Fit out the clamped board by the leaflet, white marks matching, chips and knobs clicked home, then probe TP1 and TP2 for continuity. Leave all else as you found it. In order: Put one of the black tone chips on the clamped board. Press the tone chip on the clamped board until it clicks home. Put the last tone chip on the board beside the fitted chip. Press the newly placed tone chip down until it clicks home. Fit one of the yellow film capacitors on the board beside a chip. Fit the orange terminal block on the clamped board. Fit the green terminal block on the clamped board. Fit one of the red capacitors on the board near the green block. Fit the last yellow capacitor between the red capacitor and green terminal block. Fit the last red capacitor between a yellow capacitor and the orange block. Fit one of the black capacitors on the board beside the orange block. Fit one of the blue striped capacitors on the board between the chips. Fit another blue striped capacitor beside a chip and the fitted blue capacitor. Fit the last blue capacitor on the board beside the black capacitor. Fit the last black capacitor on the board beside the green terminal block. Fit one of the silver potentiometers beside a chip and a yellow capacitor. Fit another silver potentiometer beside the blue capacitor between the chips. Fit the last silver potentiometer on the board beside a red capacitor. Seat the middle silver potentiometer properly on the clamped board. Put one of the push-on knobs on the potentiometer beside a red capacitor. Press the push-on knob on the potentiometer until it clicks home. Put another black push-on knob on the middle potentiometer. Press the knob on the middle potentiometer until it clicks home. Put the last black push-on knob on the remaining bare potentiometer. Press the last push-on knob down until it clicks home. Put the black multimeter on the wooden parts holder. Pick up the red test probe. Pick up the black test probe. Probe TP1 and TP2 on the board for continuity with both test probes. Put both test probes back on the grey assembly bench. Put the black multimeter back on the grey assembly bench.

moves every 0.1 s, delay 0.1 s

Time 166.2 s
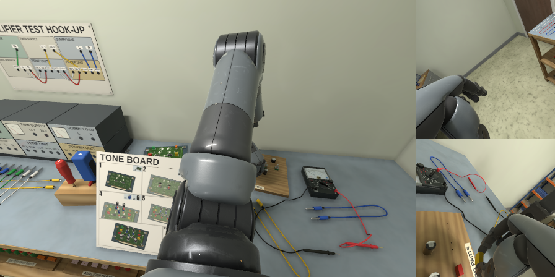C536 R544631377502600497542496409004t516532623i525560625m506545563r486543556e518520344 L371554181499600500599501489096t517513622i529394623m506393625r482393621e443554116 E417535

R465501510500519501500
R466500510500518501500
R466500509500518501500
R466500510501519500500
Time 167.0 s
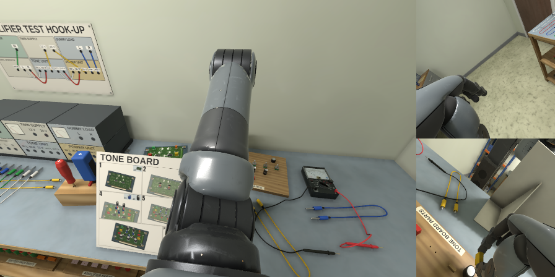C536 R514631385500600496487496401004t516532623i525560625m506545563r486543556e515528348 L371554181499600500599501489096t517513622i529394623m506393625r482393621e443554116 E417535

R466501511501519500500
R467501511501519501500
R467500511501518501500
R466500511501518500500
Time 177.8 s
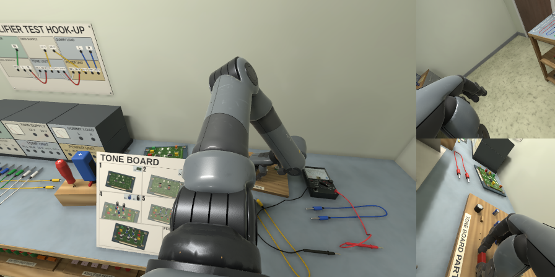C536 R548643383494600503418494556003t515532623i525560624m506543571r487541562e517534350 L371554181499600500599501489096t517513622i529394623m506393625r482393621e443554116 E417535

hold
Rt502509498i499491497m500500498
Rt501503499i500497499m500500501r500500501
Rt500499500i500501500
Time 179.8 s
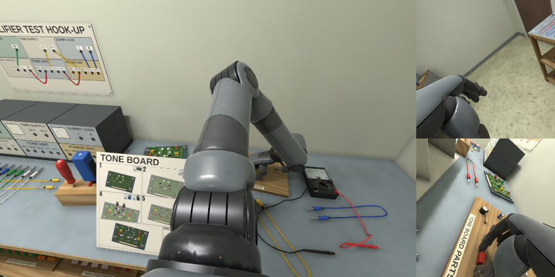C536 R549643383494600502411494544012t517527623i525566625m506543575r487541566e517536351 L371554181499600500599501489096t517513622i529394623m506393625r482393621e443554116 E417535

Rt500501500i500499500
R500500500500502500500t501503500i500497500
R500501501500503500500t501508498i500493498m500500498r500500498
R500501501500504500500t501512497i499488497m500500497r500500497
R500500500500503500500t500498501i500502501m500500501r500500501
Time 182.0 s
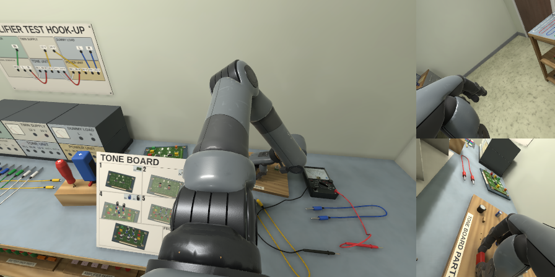C536 R549643384494600502413494550003t516532623i525560625m506543570r487541562e517535351 L371554181499600500599501489096t517513622i529394623m506393625r482393621e443554116 E417535

R500500500m500500497r500500497
R500497500
R500492500m500500497r500501498
R500484500
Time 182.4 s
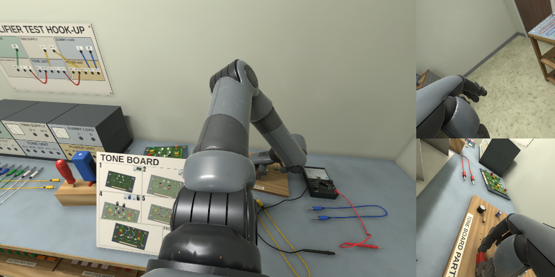C536 R549643384494600502413494550003t516532623i525560625m506543567r487541559e517535351 L371554181499600500599501489096t517513622i529394623m506393625r482393621e443554116 E417535

R498478501
R487477507500499500500m500501498r500501499
R474480513501497500500
R462487519501496500500
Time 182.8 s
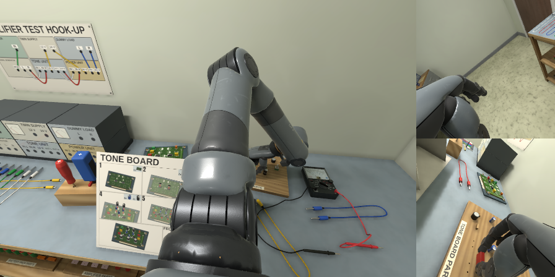C536 R546635385494600502413494549003t516533623i525560625m506544565r487542558e516527348 L371554181499600500599501489096t517513622i529394623m506393625r482393621e443554116 E417535

R456493523500496500500
R454496524500496500500
R454496524501495500500
R454497523501495501500
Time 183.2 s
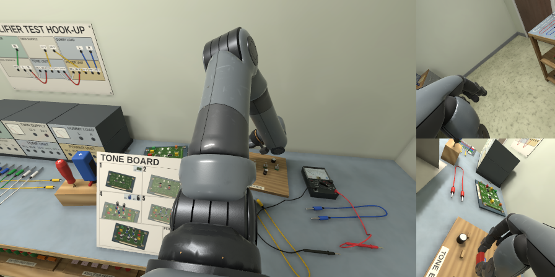C536 R528631394494600502410494544003t516533623i525560625m506544563r486542557e513519344 L371554181499600500599501489096t517513622i529394623m506393625r482393621e443554116 E417535

R454498523501496501500
R453500523501496500500
R453501524501496500500
R454501524501495500500
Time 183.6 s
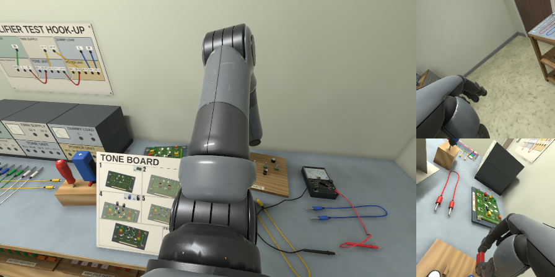C536 R508630404494600503407493537003t516533623i525560625m506544563r486542557e512517343 L371554181499600500599501489096t517513622i529394623m506393625r482393621e443554116 E417535

R454502524501495501500
R454503523501496501500t504512496
R454504523501496501500
R453505524501495500500
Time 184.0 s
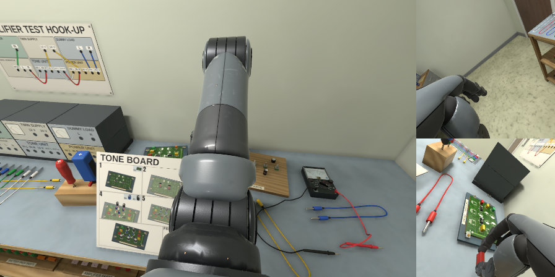C536 R488631414493600503405493531003t516533623i525560625m506544563r486542557e512522346 L371554181499600500599501489096t517513622i529394623m506393625r482393621e443554116 E417535

R454506523501496500500
R456507522501496501500
R462508520501496501500
R475513513
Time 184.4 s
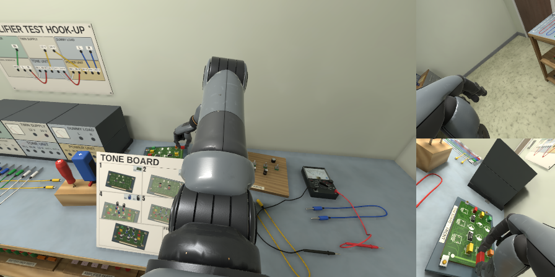C536 R468633423493600503403492524004t517532623i525560625m506544563r486542557e511534351 L371554181499600500599501489096t517513622i529394623m506393625r482393621e443554116 E417535

R488516506
R496511501
hold
R500499499501500500500
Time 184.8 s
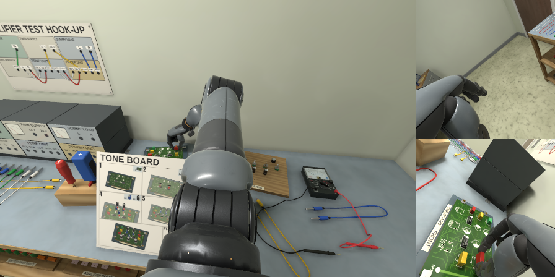C536 R461639427492600503403492522004t517532623i525560625m506544563r486542557e511544353 L371554181499600500599501489096t517513622i529394623m506393625r482393621e443554115 E417535

hold
hold
R500503501499501500500
R500505501498502500500
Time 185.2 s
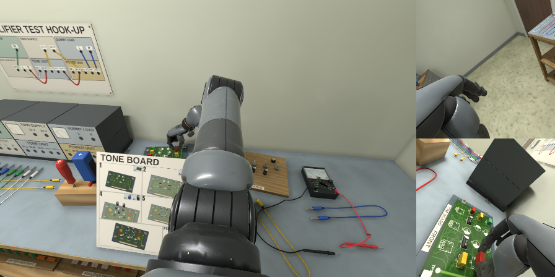C536 R460639427492600504403492522004t517532623i525560625m506544563r486542557e511543354 L371554181499600500599501489096t517513622i529394623m506393625r482393621e443554116 E417535

R500505501
R500503501
R500503500
R500503499
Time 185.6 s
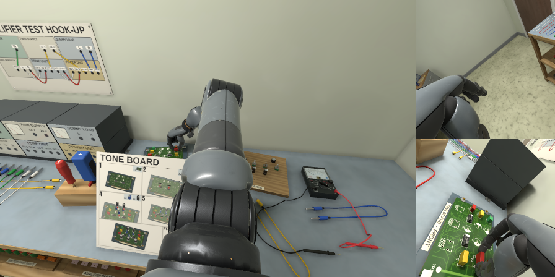C536 R460641427493600502403492524004t517532623i525560625m506544563r486542557e511545354 L371554181499600500599501489096t517513622i529394623m506393625r482393621e443554116 E417535

R500504499
R500505500
R500505501
hold
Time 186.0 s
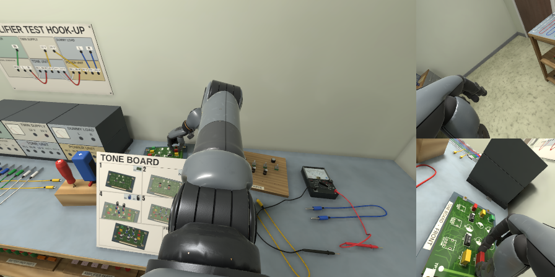C536 R460642427492600502403492524004t517532623i525560625m506544563r486542557e510547354 L371554181499600500599501489096t517513622i529394623m506393625r482393621e443554116 E417535

hold
hold
Rt502509498i499490497
Rt501503499i500497499
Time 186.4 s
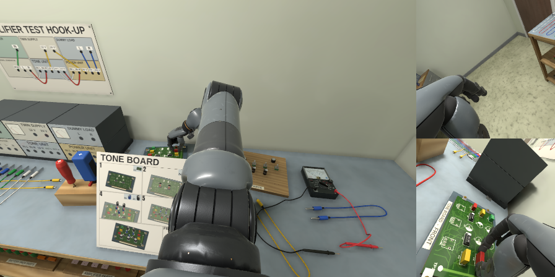C536 R460642427493600502403492524004t517532623i525560625m506544563r486542557e510547354 L371554181499600500599501489096t517513622i529394623m506393625r482393621e443554116 E417535

Rt500499500i500501500
R500502500t500499500i500501500
Rt500498500i500501500
Rt500497500i500502500
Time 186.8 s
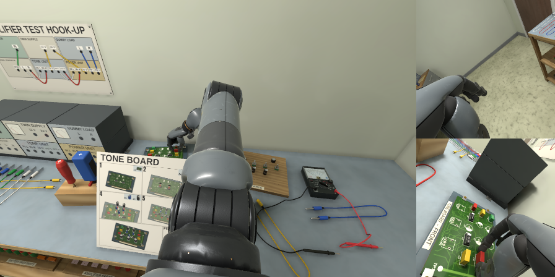C536 R460642427493600502403492524005t517532623i525563625m506544563r486542557e510547354 L371554181499600500599501489096t517513622i529394623m506393625r482393621e443554116 E417535

Rt500496500i500502499
Rt500496500
Rt500495501i500501500
hold
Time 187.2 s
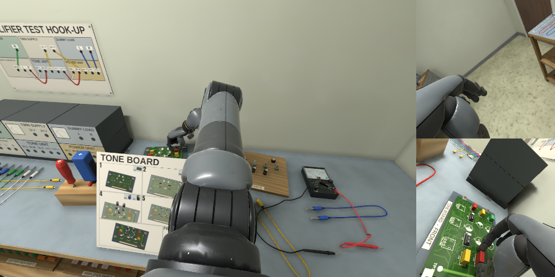C536 R460642427492600502403492524008t517530622i525564624m506544563r486542557e511547354 L371554181499600500599501489096t517513622i529394623m506393625r482393621e443554116 E417535

R500500500t500495501
R501496500
R501491499500499500500
R505486496500497500500t500500501m500499503r500499503
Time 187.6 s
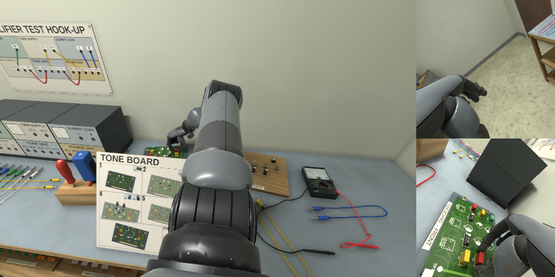C536 R461641427493600502403492524013t517526623i525565625m506544563r486542557e511546354 L371554181499600500599501489096t517513622i529394623m506393625r482393621e443554116 E417535

R512485491499495500500t500502500i500501500m500499507r500499505
R524489484499490500500t500502500m500498507r500499505
R534495476499485499500m500500506r500499506
R539498473500482499500m500501505r500499505
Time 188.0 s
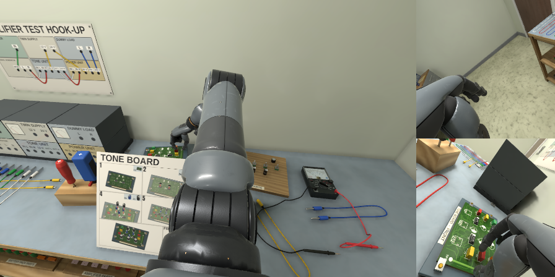C536 R468636422493600501401493512011t517527624i525566625m506543570r487541562e512539353 L371554181499600500599501489096t517513622i529394623m506393625r482393621e443554116 E417535

R540498472499481500500m500501504
R541498473499481500500
R541499474499481499500r500500501
R542499475499481499500
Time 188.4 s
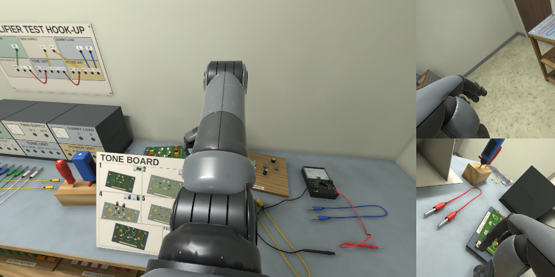C536 R485635410493600500401493485011t517527624i525566625m506544574r487540566e512533351 L371554181499600500599501489096t517513622i529394623m506393625r482393621e443554116 E417535

R543498476499482499500
R544498478499482499500
R545499479499481499500
R546499481499481499500
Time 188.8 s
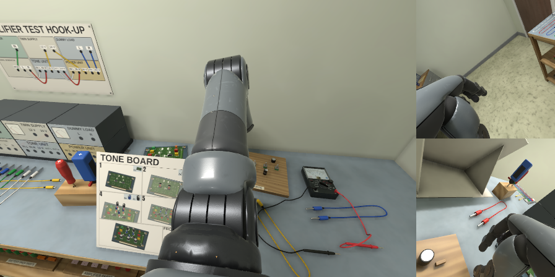C536 R504634401494600498409494459011t517527624i525566625m506544575r487540567e513531350 L371554181499600500599501489096t517513622i529394623m506393625r482393621e443554116 E417535

R546499484499481499500
R547500486499481499500
R548500488499482499500
R548499490499482499500
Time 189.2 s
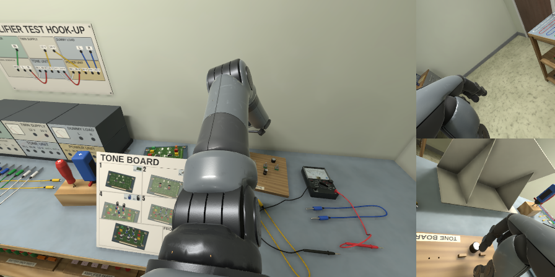C536 R524634394495600497424494435011t517527624i525566625m506544575r487540567e515534351 L371554181499600500599501489096t517513622i529394623m506393625r482393621e443554116 E417535

R547499493499481499500
R548500495499481499500
R547500496499482500500
R545500499500483500500
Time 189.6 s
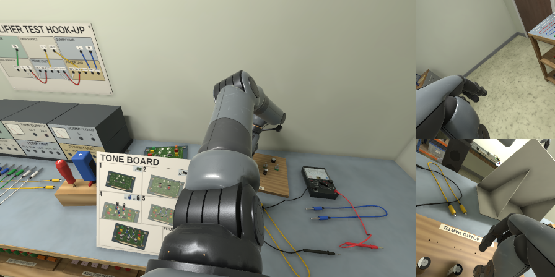C536 R545634392497600496444494417011t517527624i525566625m506544575r487540567e519541352 L371554181499600500599501489096t517513622i529394623m506393625r482393621e443554116 E417535

R541501501500485499500
R530504501500489499500
R518506501500493499500
R508504501
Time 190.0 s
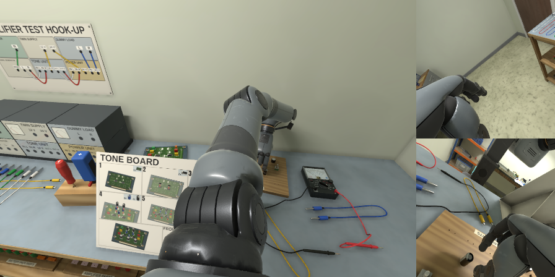C536 R560635392497600495462495408011t517527624i525566625m506544575r487540567e526550352 L371554181499600500599501489096t517513622i529394623m506393625r482393621e443554116 E417535

R502502500
hold
hold
R500506497500499500500t500499500i500501500
R501512494
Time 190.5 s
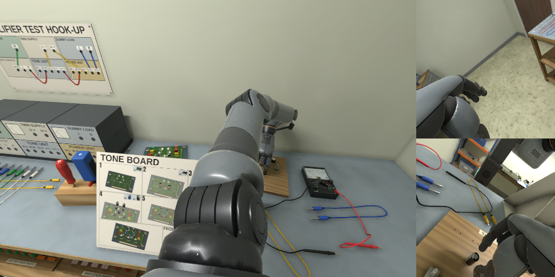C536 R561636392498600495463495407011t517527624i525566625m506544575r487540567e527552352 L371554181499600500599501489096t517513622i529394623m506393625r482393621e443554116 E417535

R501514495
R500510498
R500505500
hold
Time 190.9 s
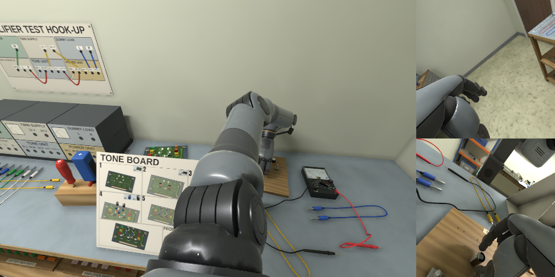C536 R562641390498600495464495407013t517526624i525567625m506544575r487540567e528554351 L371554181499600500599501489096t517513622i529394623m506393625r482393621e443554116 E417535

hold
hold
R501500500t500505500i499495500
R501500500501501501500
Rt500505500i499495500
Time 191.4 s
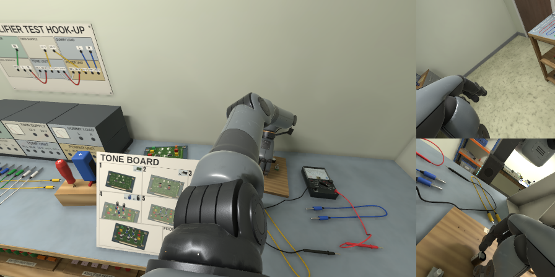C536 R562641390498600495464495407010t517528624i525565625m506544575r487540567e528554351 L371554181499600500599501489096t517513622i529394623m506393625r482393621e443554116 E417535

R500499499500500500500t500505500i499495500
R500500499t500504500i499495500
R500500500t500502500
Rt501503499i500496498
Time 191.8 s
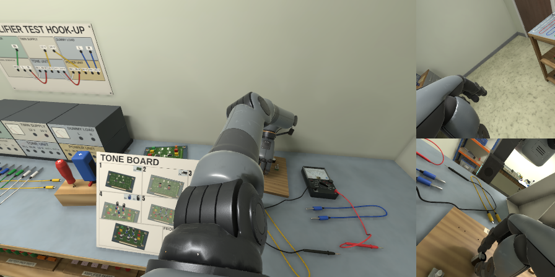C536 R562641390498600496463495407003t516532624i525560626m506544575r487540567e528554351 L371554181499600500599501489096t517513622i529394623m506393625r482393621e443554116 E417535

Rt501507498i499492497m500500497r500500497
R500496500t501511496i499490496
R500491500m500500497r500500497
R500483500t502511497i499490497m500500497r500500497
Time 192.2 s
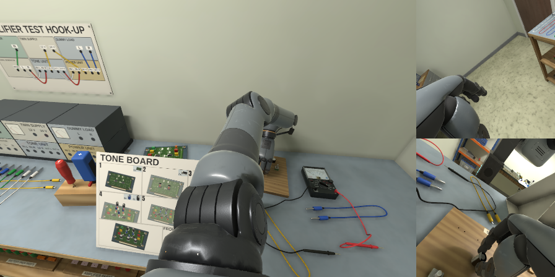C536 R562640390498600496463495407002t516533623i525559625m506544572r487540564e528553351 L371554181499600500599501489096t517513622i529394623m506393625r482393621e443554115 E417535

R499477499500499500500m500500497r500500497
R493478499500494500500t503508498i499491497m500500497r500500497
R486484499500489500500t503505499i499494498m500500497r500500497
R481491499499485500500t503504499i500495498m500500497r500501498
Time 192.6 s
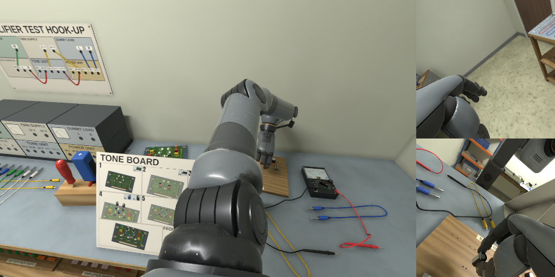C536 R560632390498600496469496405002t515533623i525559625m506544569r487540561e524546352 L371554181499600500599501489096t517513622i529394623m506393625r482393621e443554116 E417535

R479495499499482500500t503505499
R478498501500481500500t502506499i499493498r500501499
R478499503500482500500t502508498m500501499r500501499
R477499504499482500500t501509498i499491497m500501498r500501498
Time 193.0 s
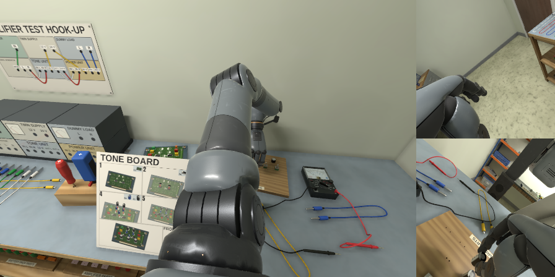C536 R551630390499600496495496400003t517532624i525559625m506544566r487541559e517537351 L371554181499600500599501489096t517513622i529394623m506393625r482393621e443554116 E417535

R477499505499482499500t502510497i499490496
R477499506500482499500t502511497i499489496
R478499505500482500500m500500499
R478499505500481500500r500501499
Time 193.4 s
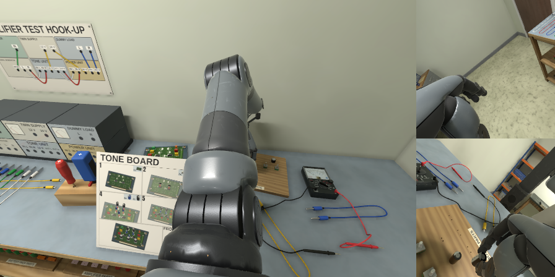C536 R541630392501600496522496403002t516533623i525559625m506545564r487542557e513532350 L371554181499600500599501489096t517513622i529394623m506393625r482393621e443554116 E417535

R478499505500481500500
R477500506500482500500
R477500506500482500500
R478500506500482500500
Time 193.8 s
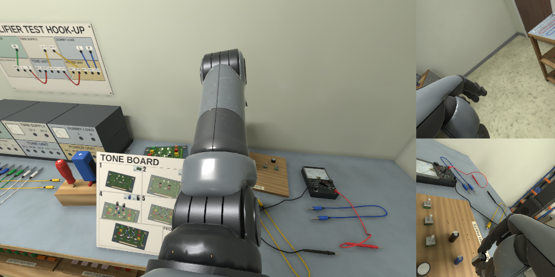C536 R531629394502600497549496413002t516533623i525559625m506545564r486543556e511528349 L371554181499600500599501489096t517513622i529394623m506393625r482393621e443554116 E417535

R478499506500482500500
R478500507500482500500
R478500506500482500500
R478500506500482500500e501499500
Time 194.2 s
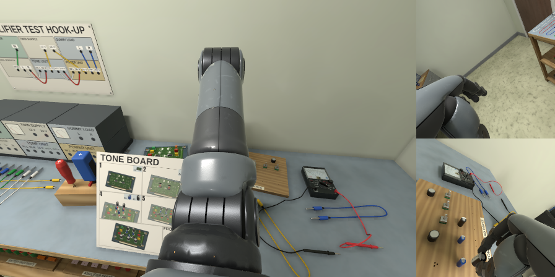C536 R522629397503600498571496430002t516533623i525559625m506545564r486543556e509526348 L371554181499600500599501489096t517513622i529394623m506393625r482393621e443554116 E417535

R478500507500482499500t503510498i499491497
R478500507500482499500t503511497i499490496
R478500507500481500500t503509498i499491497
R478500507500481500500t503508498i499492497
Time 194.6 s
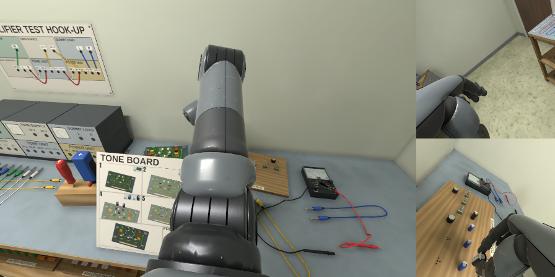C536 R512629399504600499587495452002t516533624i525559625m506545564r486543556e509526348 L371554181499600500599501489096t517513622i529394623m506393625r482393621e443554116 E417535

R478500507500482500500t503507498i499493498r500499501
R478500507500482500500t503506498i500494498m500500501
R478500507500482500500t502505499i499495499m500500502r500499502
R479500507500482500500m500500503r500499502
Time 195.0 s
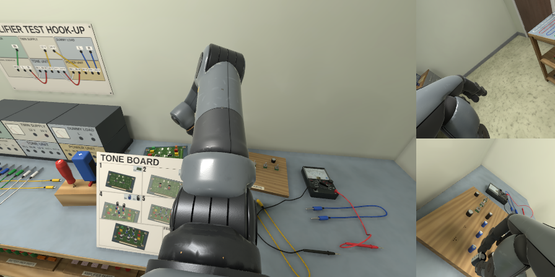C536 R503629403504600500597496478003t517533624i525559625m506545564r487542557e508526348 L371554181499600500599501489096t517513622i529394623m506393625r482393621e443554116 E417535

R479500507500481500500
R478500507501481500500r500500502
R478501508501482500500
R479501508500482500500
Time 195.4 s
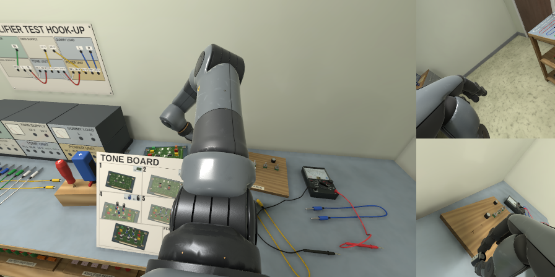C536 R494629406504600502600496506003t517533624i525560626m506545567r487542559e508527349 L371554181499600500599501489096t517513622i529394623m506393625r482393621e443554116 E417535

R479501508500481500500
R479500508500481500500
R479500508500482500500
R479500508500482500500
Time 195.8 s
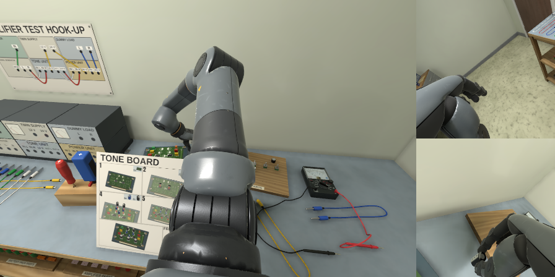C536 R484630409504600502594496534003t517533624i525560626m506545567r487542560e508528349 L371554181499600500599501489096t517513622i529394623m506393625r482393621e443554116 E417535

R479500508501482501500
R479501509501482501500
R480501509500481500500
R480501509500481500500i499494497m500499501
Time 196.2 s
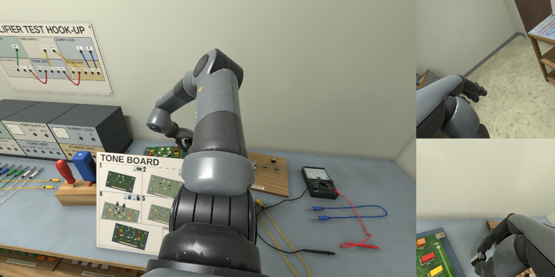C536 R475630413502600504582496558003t517533624i525560626m506545567r487542560e507530350 L371554181499600500599501489096t517513622i529394623m506393625r482393621e443554116 E417535

R479500510500481500500t501506498i499493497m500499500
R480500510500482500500t501507498r500500499
R480501510501482501500m500500499
R481501510501482501500m500501499r500500498
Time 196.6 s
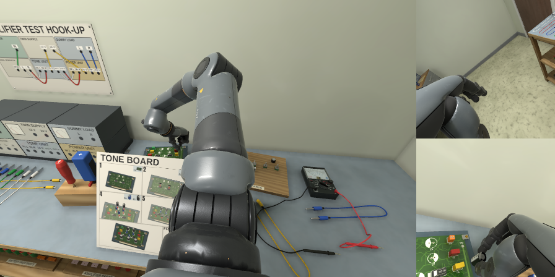C536 R466630417501600504562496578003t516532624i525559625m506544567r487542560e507532351 L371554181499600500599501489096t517513622i529394623m506393625r482393621e443554116 E417535

R482501511500482500500t502508498i499493498m500501498
R482501512500481500500i499492498
R481502513500481500500t502509497i499491497m500500498r500501499
R483501514501482501500t502510497r500501499
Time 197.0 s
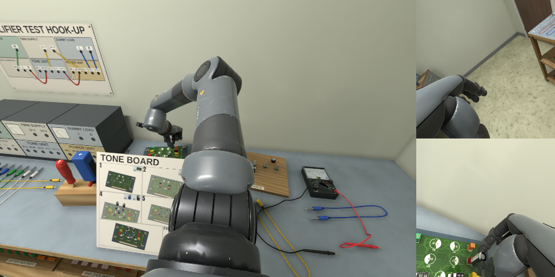C536 R458631422500600504538496593003t516533624i525559625m506545565r487542558e507534351 L371554181499600500599501489096t517513622i529394623m506393625r482393621e443554116 E417535

R485502515500482501500t502511497i499489496
R490503516500482500500t503511497r500500499
R494505515500484500500
R498511511501490501500
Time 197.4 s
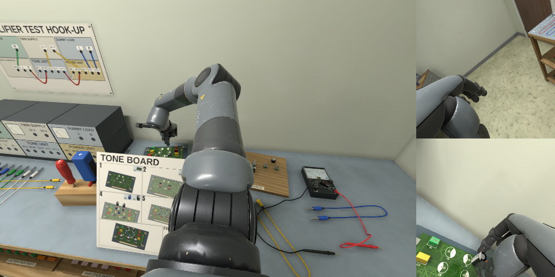C536 R452632429499600504512497599002t516533623i525559625m506545564r486543557e507538353 L371554181499600500599501489096t517513622i529394623m506393625r482393621e443554116 E417535

R500515506501496501500
R501511502
Rt502507498i499493497
Rt502505499i499495498m500500501r500500501
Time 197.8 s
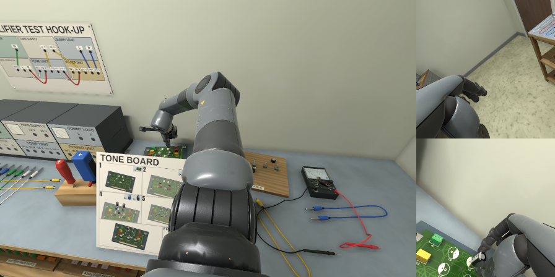C536 R452637431498600504505496600002t516533623i525559625m506545564r486543557e507542353 L371554181499600500599501489096t517513622i529394623m506393625r482393621e443554115 E417535

R500499500500499500500m500500502r500499502
R500500500
Rm500500502r500499502
R500500500500501500500
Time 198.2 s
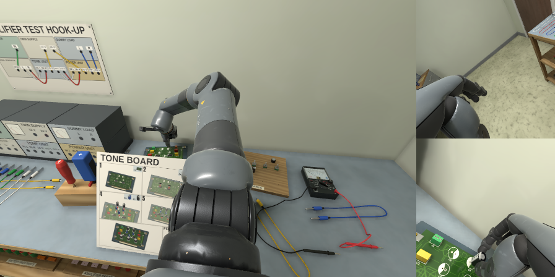C536 R452637432498600504505496600003t517532624i525559625m506545566r487542558e507542354 L371554181499600500599501489096t517513622i529394623m506393625r482393621e443554116 E417535

R500501501500504500500
R500503502499506499500
R500505502499505499500
R500505501
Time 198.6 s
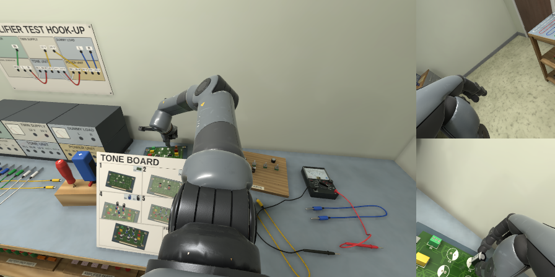C536 R452638432499600503510497599003t517532624i525559625m506545567r487542559e507544354 L371554181499600500599501489096t517513622i529394623m506393625r482393621e443554116 E417535

R499504501500501500500
R500504500
R500504500
R501505499
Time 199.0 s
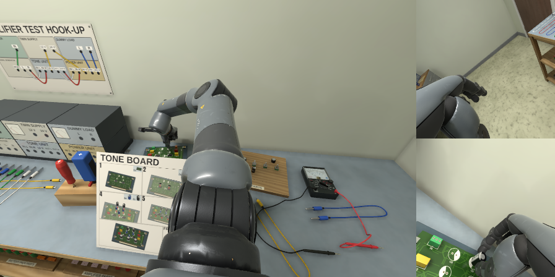C536 R452639432499600503512497599003t517532624i525559625m506545567r487542559e506547354 L371554181499600500599501489096t517513622i529394623m506393625r482393621e443554116 E417535

R501505499t502507498
R501505500t502508498i499493498
Rt502509498i499492498m500500499r500501499
R500503500i499491497m500500498r500501498
